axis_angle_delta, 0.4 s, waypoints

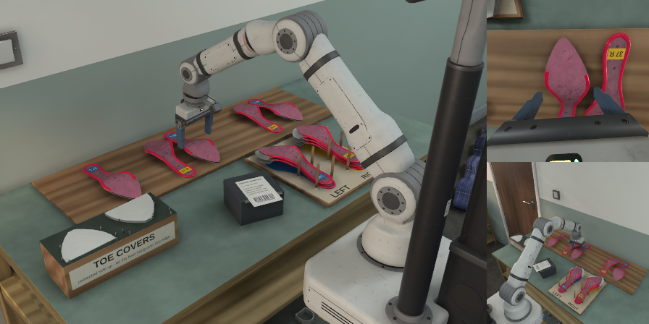R 717 53 64, 14 -4 -99, -8 100 -5, 98. Base. Camera -419 921 833, 63 -59 -51, -68 -73 1

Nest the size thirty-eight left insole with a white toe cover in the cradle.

position: 0.0 0.0 -1.7
base: 0.0 0.0 0.0
